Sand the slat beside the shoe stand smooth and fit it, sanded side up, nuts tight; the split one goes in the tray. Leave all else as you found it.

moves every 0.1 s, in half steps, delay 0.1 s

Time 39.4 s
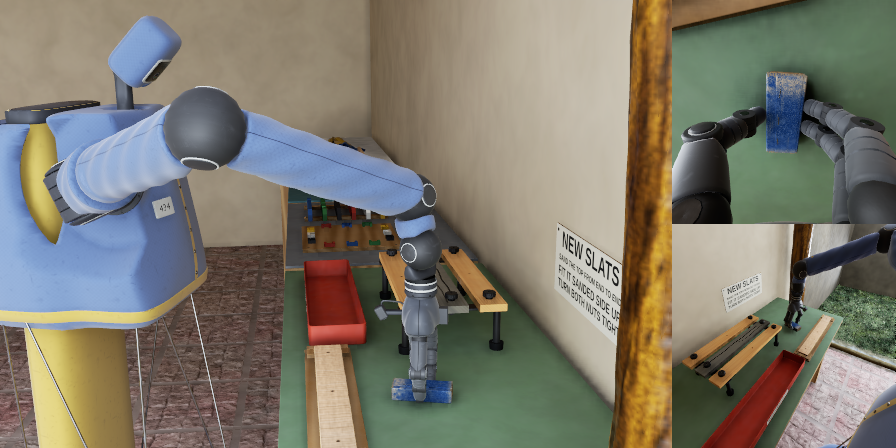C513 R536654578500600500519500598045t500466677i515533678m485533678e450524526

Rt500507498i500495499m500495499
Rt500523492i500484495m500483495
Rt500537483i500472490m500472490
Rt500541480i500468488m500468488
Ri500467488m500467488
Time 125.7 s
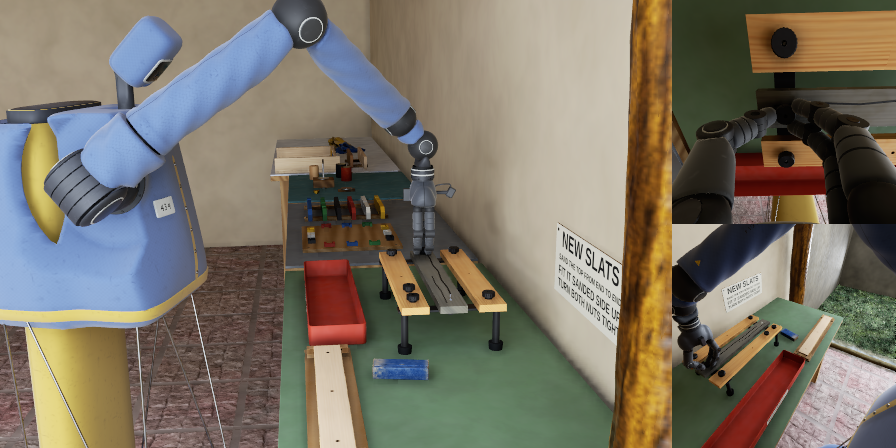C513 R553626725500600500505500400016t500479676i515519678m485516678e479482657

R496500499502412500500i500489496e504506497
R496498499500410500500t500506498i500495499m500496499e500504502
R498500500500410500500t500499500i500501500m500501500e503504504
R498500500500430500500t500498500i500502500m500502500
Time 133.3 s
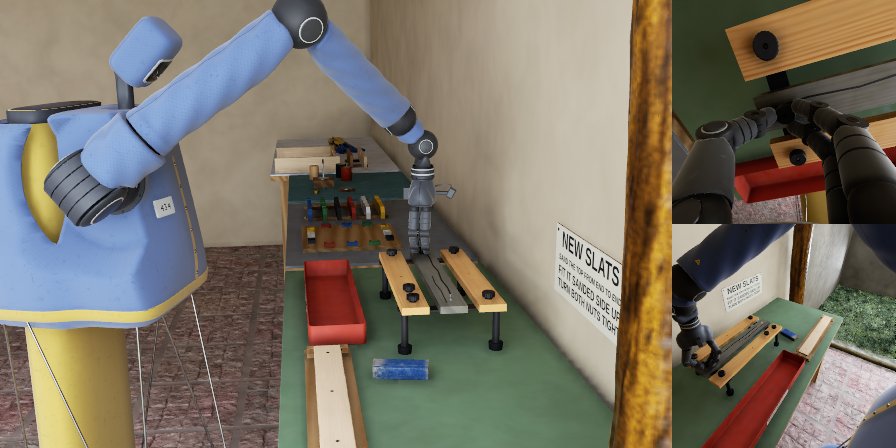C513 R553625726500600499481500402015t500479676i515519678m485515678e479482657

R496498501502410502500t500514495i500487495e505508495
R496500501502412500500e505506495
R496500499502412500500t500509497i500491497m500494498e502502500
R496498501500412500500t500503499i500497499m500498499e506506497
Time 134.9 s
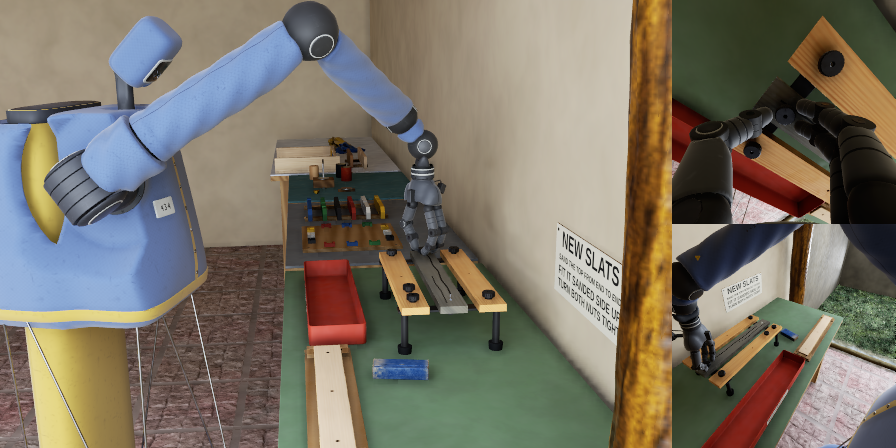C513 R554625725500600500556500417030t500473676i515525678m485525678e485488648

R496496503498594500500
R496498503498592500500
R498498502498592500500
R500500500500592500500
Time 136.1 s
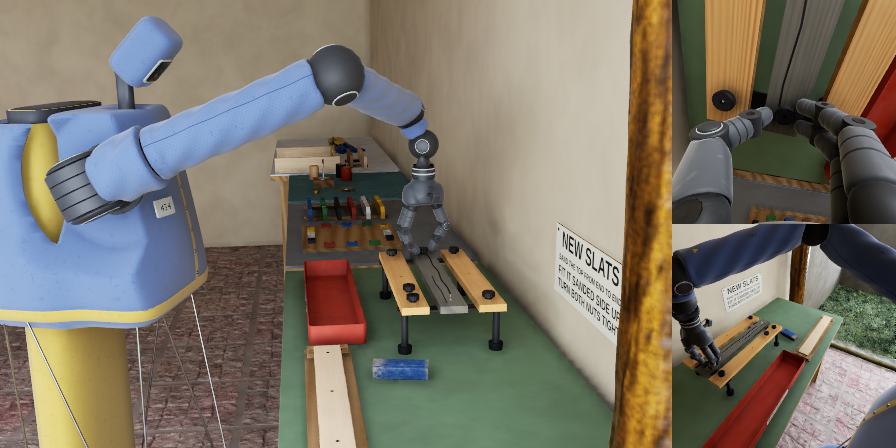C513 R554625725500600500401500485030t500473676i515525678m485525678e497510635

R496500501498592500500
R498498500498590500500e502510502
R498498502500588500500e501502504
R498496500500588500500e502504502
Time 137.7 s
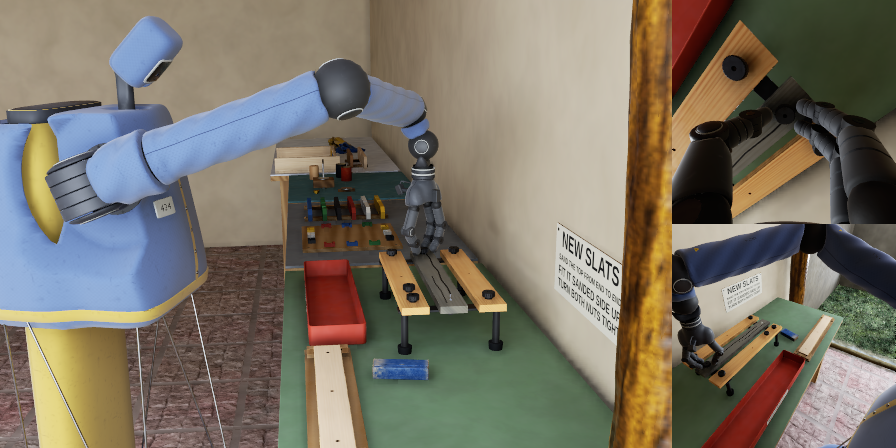C513 R554625725500600500577500564029t500474676i515525678m485525678e500517632

R496500501500578500500i500495500m500496500
R498500500500546500500i500495500m500496500
Rt500499500i500495500m500496500
Ri500500499m500496500
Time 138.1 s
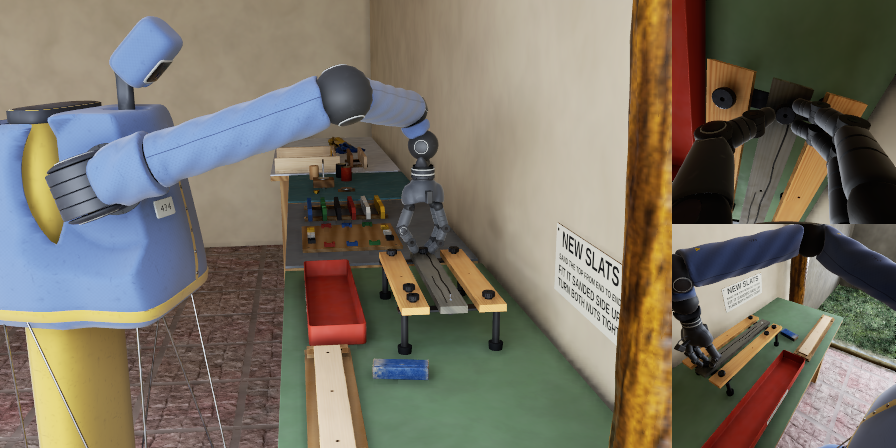C513 R553625725500600501597500525021t500477677i515520678m485520678e501520631

Ri500501500m500496501
R498498502500486500500m500496501e495484511
R498498500500452500500t500505499i500496499m500498499e488464516
R498498500500420498500t500508497i500492498m500496497
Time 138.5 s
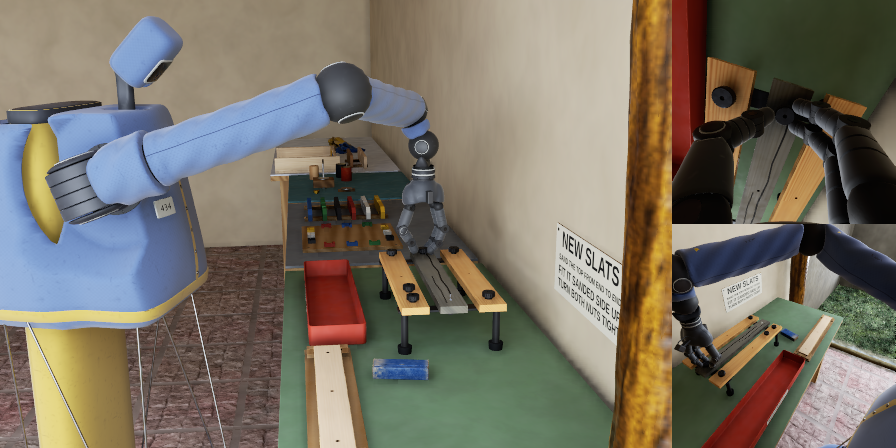C513 R554625725500600501595500532021t500476677i515520678m485517679e500519631

R498498502500408498500
R500498502500406500500t500508498i500492498m500495498e486468518
R500496502500406500500t500509497i500492497m500494498
R498496502500406500500t500510497i500491497m500493498
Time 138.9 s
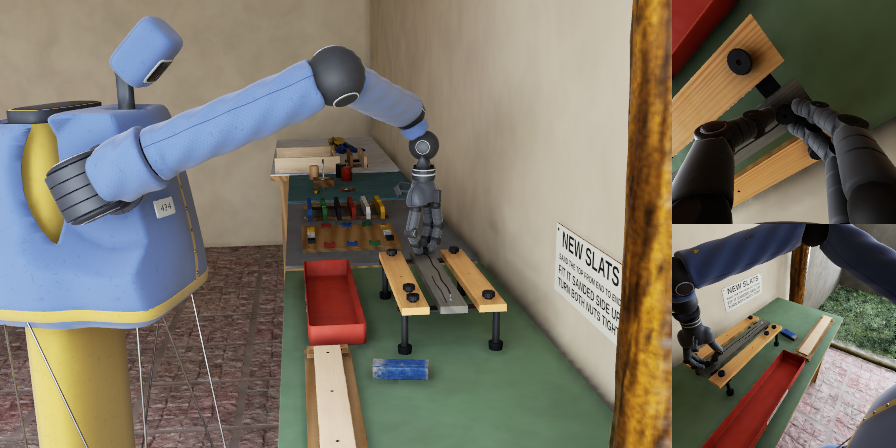C513 R554626724499600500556500583017t500478676i515519678m485516677e497511634

R498498502500406500500t500512495i500490496m500492497e484468518
R500496502502406500500t500513495i500489496m500491497
R498496502502406500500m500492497
R498496502500406498500i500489496e481466525
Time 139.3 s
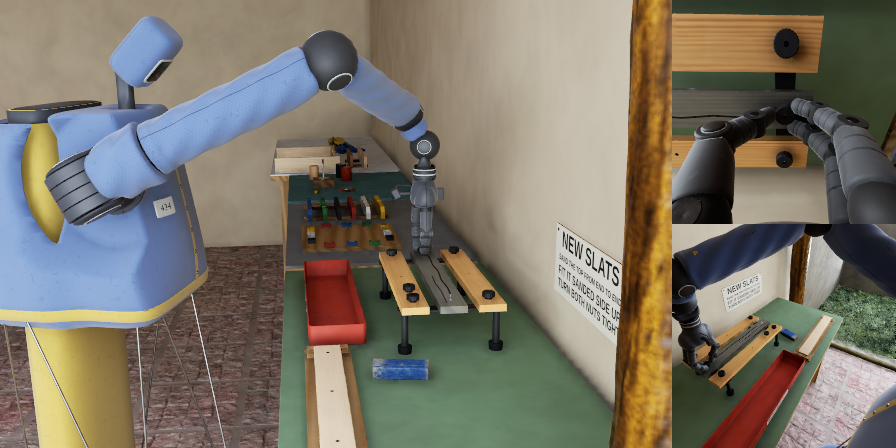C513 R554625725499600500492500600016t500479676i515518678m485516677e494503638

R498498502500406498500
R499496504500408500500e478466531
R498498502502406500500
R498498502502406500500
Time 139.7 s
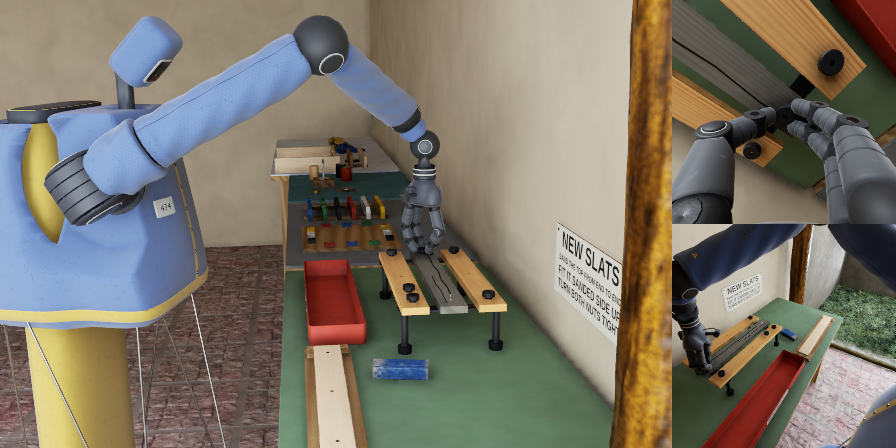C513 R554625725499600500432500573016t500479676i515518678m485516677e490495644

R498498502500406498500e477468534
R496498503500408498500
R497498505500406500500
R496498503502406500500e477474536
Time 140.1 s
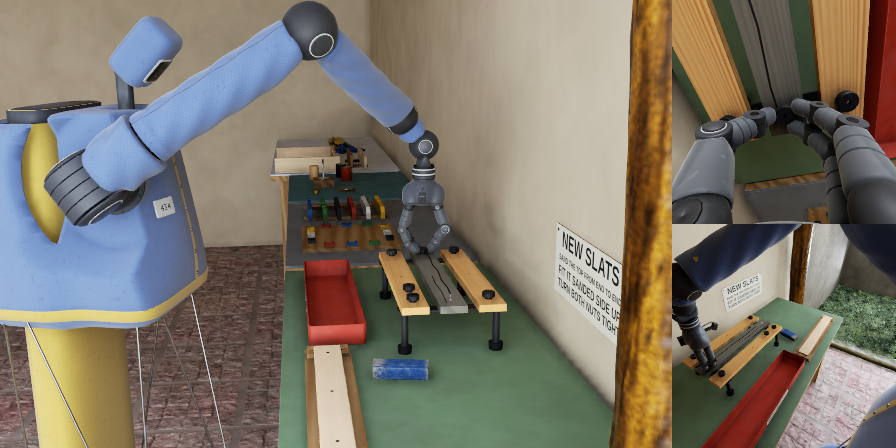C513 R554625725500600499401500514016t500479676i515518678m485516677e484488650

R496498503502410500500
R496498503502412500500e485486524
R496498503500412500500e499502506
R496498503502410500500e502504500
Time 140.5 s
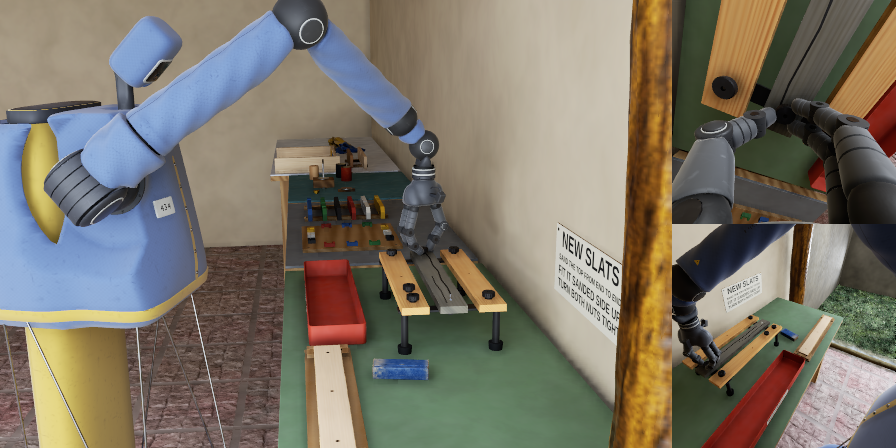C513 R554625726500600500413500451016t500479676i515518678m485516677e479482657

R496498501502410500500e506506497
R496498501502412498500e507506495
R496498503500412498500e506506497
R496498501500410500500e502504502
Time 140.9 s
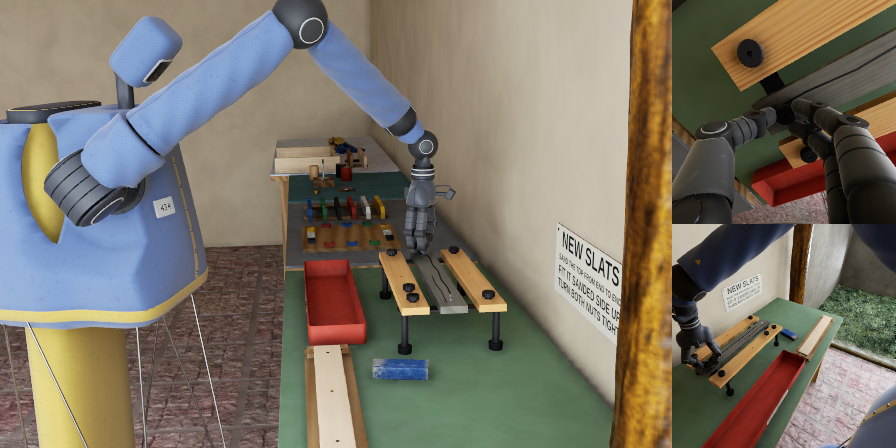C513 R554625726500600500459500409016t500479676i515519678m485516677e479482656

R496498501500410500500e504506499
R496498501502412500500i500487495e502502502
R496498501502412500500e504504499
R496498501500410500500t500511496i500488496m500494498e507510495
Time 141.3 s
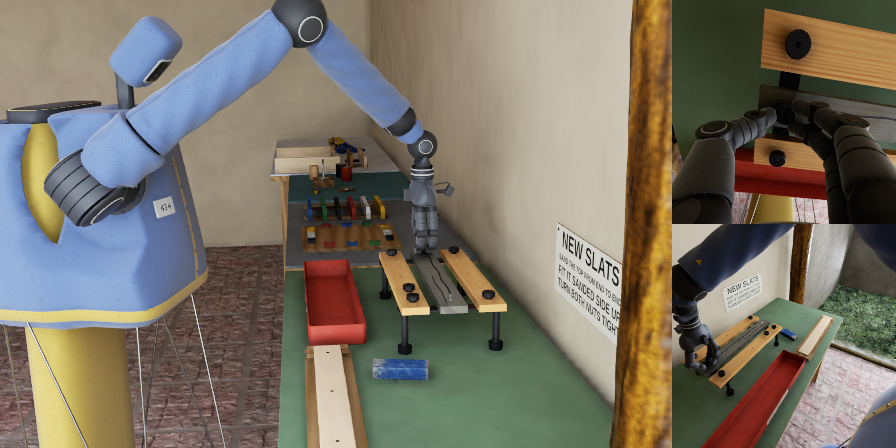C513 R553625725500600500522500402016t500479676i515519678m485516677e479482657

R496498501500410500500t500505498i500495498m500497499e506508497
R498498500500412500500t500499500i500501500m500501500e506506499
R498498500500434500500t500498500i500502500m500501500e506508497
R498500500500468500500t500497500i500503500m500503500
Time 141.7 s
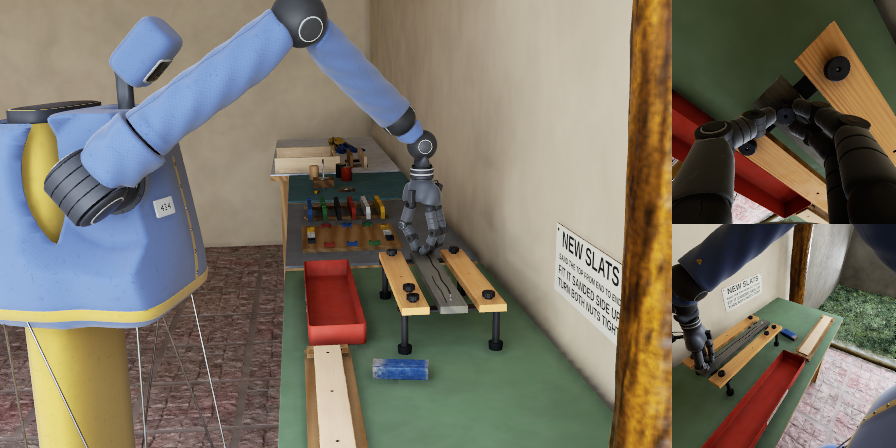C513 R553625725500600500575500434018t500478676i515520678m485517678e479482656

Rt500496500i500503500m500503500e511512492
R498498502m500503500
Rt500499500i500502500m500503500
Ri500501500
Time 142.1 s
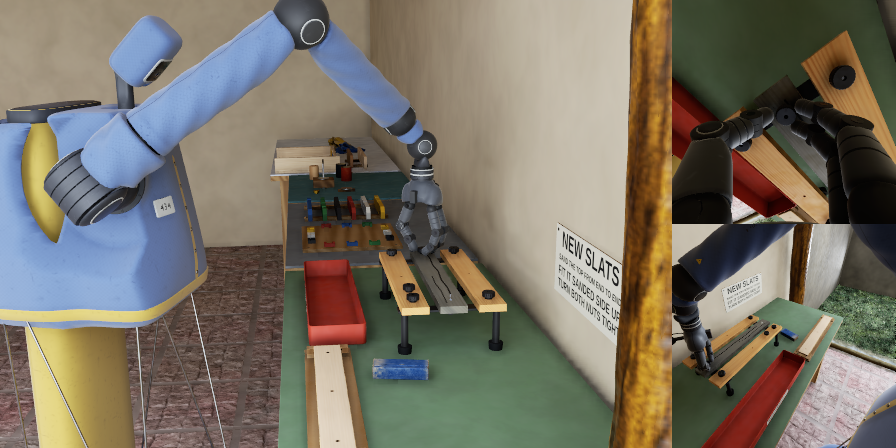C513 R553625725500600500580500440025t500474676i515523678m485520678e480483655

Rt500501500
R500496500500524500500e522528473
R502494500500562500500t500499500i500501500m500502500e548560439
R504494497500588500500
R502496498500596500500m500502500
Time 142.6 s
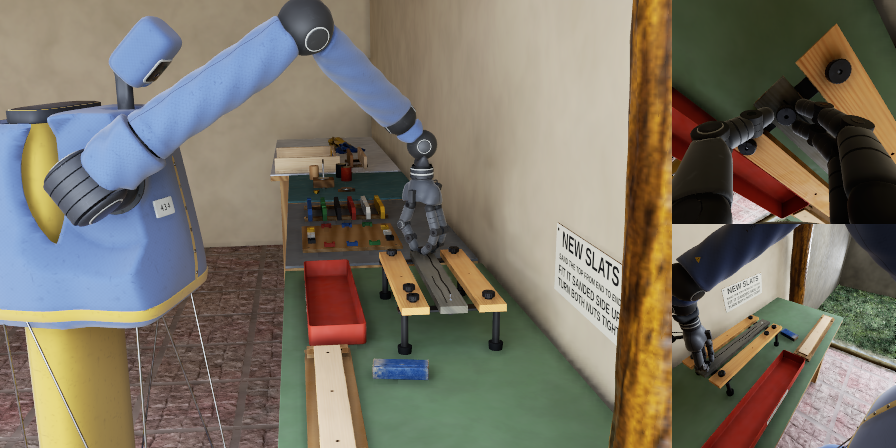C513 R553625725500600500567500426026t500475676i515524678m485522678e484488649

R498496500500596500500
R496498503500596500500
R498498502498596500500
R498500502498596502500
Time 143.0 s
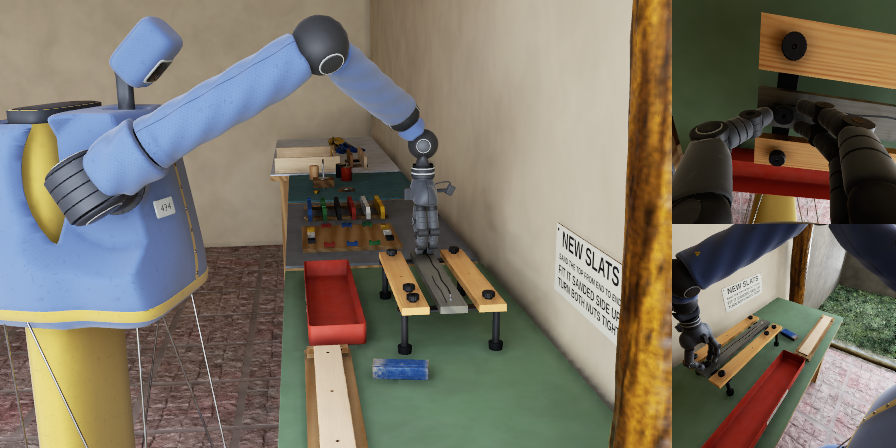C513 R554625725501600501504501400028t500474676i515525678m485524678e490496641

R500498502500594500500t500500501m500501501
R500498500500590500500
R498498500498590500500e513528494
R498498500498592502500
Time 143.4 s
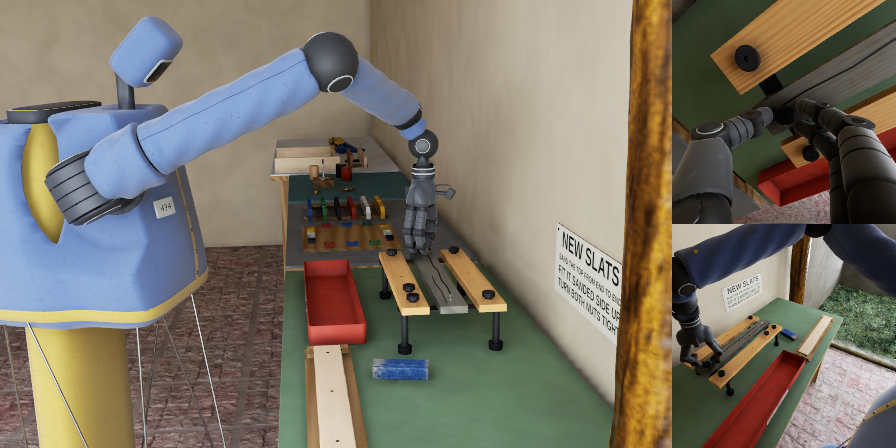C513 R554625725500600500440501420029t500474677i515525678m485525678e495505637

R498496502498594500500
R498498500500596500500e517538490
R498500500500596500500
R498498500500598500500
